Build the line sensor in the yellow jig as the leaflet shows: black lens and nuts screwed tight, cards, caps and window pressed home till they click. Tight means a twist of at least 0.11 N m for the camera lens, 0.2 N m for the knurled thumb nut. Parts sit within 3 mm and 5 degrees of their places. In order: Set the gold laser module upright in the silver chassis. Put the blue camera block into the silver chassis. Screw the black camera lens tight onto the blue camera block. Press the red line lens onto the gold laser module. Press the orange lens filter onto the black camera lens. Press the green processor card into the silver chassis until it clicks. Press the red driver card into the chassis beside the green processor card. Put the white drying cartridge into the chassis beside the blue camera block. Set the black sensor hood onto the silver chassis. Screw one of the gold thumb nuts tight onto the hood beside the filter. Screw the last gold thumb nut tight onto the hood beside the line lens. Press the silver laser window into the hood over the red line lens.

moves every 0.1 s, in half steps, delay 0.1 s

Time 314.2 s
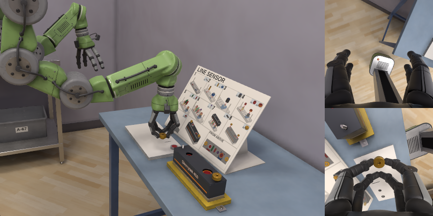C522 R511629503499600501401499486019t518483646i518518646m482505646r482495646e441583477 L421605623522598500569485430126t518574647i518426647m482426647r482574647e372577564

R555470438499460498500e541460488 Le501502502
R549478444499462498500
R528498465499474498500
R510514485499486498500
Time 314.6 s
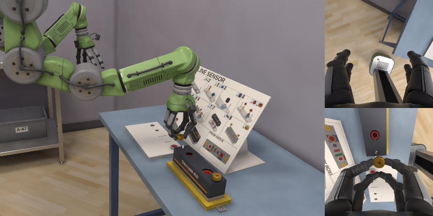C522 R523623490499600500410499457019t518483646i518518646m482505646r482495646e450575474 L421605623522598500569485430126t518574647i518426647m482426647r482574647e372577564

R501512497
R497504499
hold
hold
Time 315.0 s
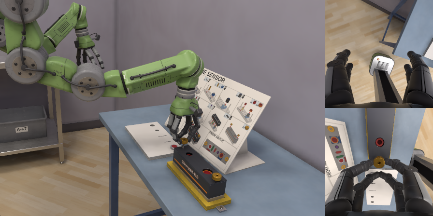C522 R525625488500600500412500452019t518483646i518518646m482505646r482495646e450576474 L421605623521598500569485430126t518574647i518426647m482426647r482574647e372578564

hold
R497502499
R497506499
R497508499
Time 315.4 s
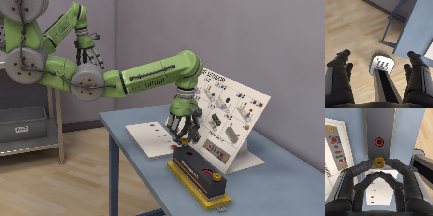C522 R525626488500600500412500452019t518483646i518518646m482505646r482495646e450576474 L421605623521598500569485430126t518574647i518426647m482426647r482574647e372578564

R498510501
R498512501
R497512499
hold
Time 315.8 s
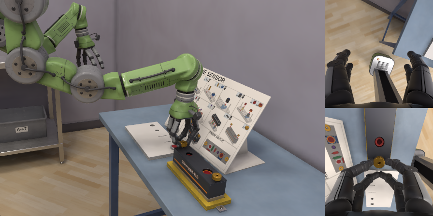C522 R525629488500600500412500452019t518483646i518518646m482505646r482495646e450577474 L421605623521598500569485430126t518574647i518426647m482426647r482574647e372578564

hold
R497502499
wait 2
R503502501500546500500
R510502501500594500500
